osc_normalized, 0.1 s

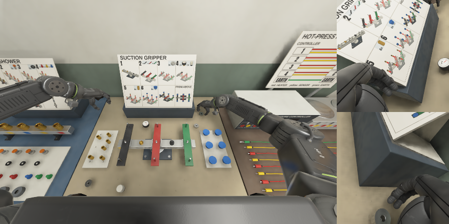R 601 -233 37, 0 0 -100, 71 71 0, 41, tips 13 13 105, 20 66 106, 5 66 105, -8 34 56, -18 33 50. L 506 330 220, 0 0 -100, -77 64 0, 44, tips 13 -11 104, 20 -68 105, 5 -67 105, -8 -34 55, -18 -33 50. Base. Head 0 52. Camera 129 1 648, 61 0 -79, 0 -100 0

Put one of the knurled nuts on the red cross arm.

[0.000, -0.002, -0.025, -0.001, -0.004, -0.006, 0.24, 0.000, 0.007, 0.000, 0.000, -0.009, 0.000, 0.000, -0.008, 0.000, 0.000, 0.000, 0.000, 0.000, 0.000, 0.000, 0.000, 0.000, 0.000, 0.000, 0.000, 0.000, -0.08, 0.000, 0.000, 0.000, 0.000, 0.000, 0.000, 0.000, 0.000, 0.000, 0.000, 0.000, 0.000, 0.000, 0.000, 0.000, 0.000, 0.000, 0.000, 0.000, 0.000]
